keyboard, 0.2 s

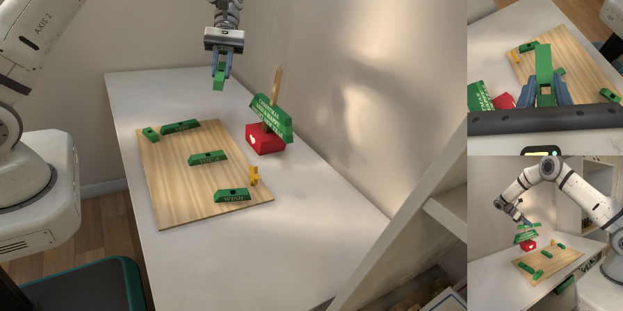R -10 274 722, -4 71 -70, -100 0 5, 25. Base. Camera 529, 6 61 79, 100 -9 0

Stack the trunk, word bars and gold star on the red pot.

> d24 r30 w7 q11 x24
